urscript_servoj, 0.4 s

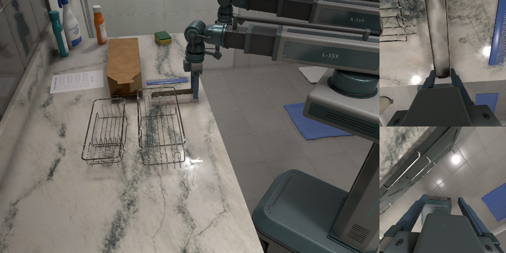R joints -11 108 108 0 -90 11, 657 -54 34, 0 0 -100, 0 -100 0, 80. L joints 18 70 52 0 -90 28, 547 333 34, 0 0 -100, 72 -69 0, 37. Torso joints 663. Camera -34 1176 689, 45 -63 -63, -81 -59 1
servoj([-0.1885, 0.108, 0.108, 0.0000, -1.5699, 0.1877]) # right
rq_move(0) # right
servoj([0.3152, 0.070, 0.052, -0.0041, -1.5674, 0.4918]) # left
rq_move(139) # left
set_torso([0.663])

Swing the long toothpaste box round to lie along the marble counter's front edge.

servoj([0.3247, 0.067, 0.049, -0.0037, -1.5680, 0.4163]) # left
rq_move(147) # left
